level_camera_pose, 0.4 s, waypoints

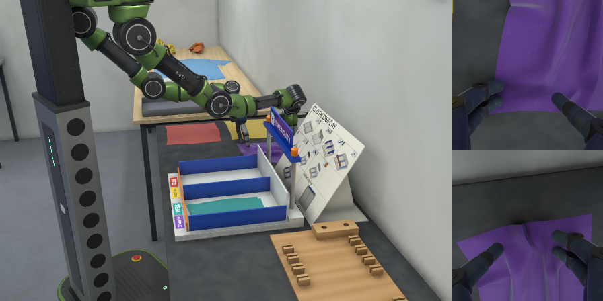R 263 754 1768, 5 100 -1, 14 -1 -99, 63, tips 0 -41 146, 12 39 146, -12 39 147. L 70 768 1808, 21 96 -17, 17 -20 -96, 63, tips 0 40 145, 12 -39 146, -12 -41 147. Base. Camera 795, -1 41 91, 100 2 0
R566688692505600499514499401063t500500500i500500500m500500500 L518692702521596483517480404063t500500500i500500500m500500500 B500500500

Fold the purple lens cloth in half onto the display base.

R566688692505600500514499401062 L515692702521596483517479404064m500499500
